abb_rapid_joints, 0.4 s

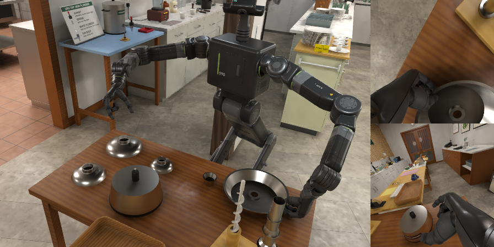R joints 79 45 -73 85 -96 38 -121, 630 -123 274, 7 76 -65, 100 -9 0, 49, tips 15 3 125, 15 91 125, 7 44 74, -10 40 66, -21 39 59. L joints 40 78 -62 71 111 -66 66, 374 497 27, -1 -84 -55, -12 -54 83, 2, tips 15 -39 124, 21 -56 125, 3 -56 125, -12 -50 122, -28 -52 109. Torso joints 291. Base. Camera 1257 768 856, -65 -57 -50, -68 73 5
T_ROB_R: MoveAbsJ [78.7,45.0,-72.7,84.8,-96.4,37.6,-121.4], vmax, fine, tool0;
T_ROB_R: g_MoveTo 49.5;
T_ROB_R: Set_thumb [15.1,2.9,124.6];
T_ROB_R: Set_index [15.1,90.8,125.3];
T_ROB_R: Set_middle [6.6,43.9,73.8];
T_ROB_R: Set_ring [-9.8,40.3,66.3];
T_ROB_R: Set_little [-21.0,38.7,59.3];
T_ROB_L: MoveAbsJ [39.9,78.4,-61.7,71.4,110.7,-65.9,66.5], vmax, fine, tool0;
T_ROB_L: g_MoveTo 1.8;
T_ROB_L: Set_thumb [15.4,-39.3,123.7];
T_ROB_L: Set_index [21.1,-56.3,125.4];
T_ROB_L: Set_middle [3.4,-55.8,124.8];
T_ROB_L: Set_ring [-12.5,-50.5,121.9];
T_ROB_L: Set_little [-28.0,-52.4,109.3];
Set_torso [291.1];
Set_base [0.0,0.0,0.0];

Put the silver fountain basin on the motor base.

T_ROB_R: MoveAbsJ [78.7,45.1,-72.7,84.8,-96.3,37.6,-121.6], vmax, fine, tool0;
T_ROB_R: g_MoveTo 49.3;
T_ROB_R: Set_thumb [15.4,3.8,124.6];
T_ROB_R: Set_index [15.1,91.0,125.3];
T_ROB_R: Set_middle [6.6,43.9,74.6];
T_ROB_R: Set_ring [-9.8,40.1,66.6];
T_ROB_R: Set_little [-21.6,38.7,59.1];
T_ROB_L: MoveAbsJ [44.8,80.9,-58.7,78.6,107.8,-71.3,76.5], vmax, fine, tool0;
T_ROB_L: g_MoveTo 0.0;
T_ROB_L: Set_thumb [18.3,-64.7,111.8];
T_ROB_L: Set_index [20.0,-40.6,118.7];
T_ROB_L: Set_middle [4.1,-48.4,121.7];
T_ROB_L: Set_ring [-12.4,-50.3,121.8];
T_ROB_L: Set_little [-27.9,-52.3,109.3];
Set_base [0.0,0.1,0.0];
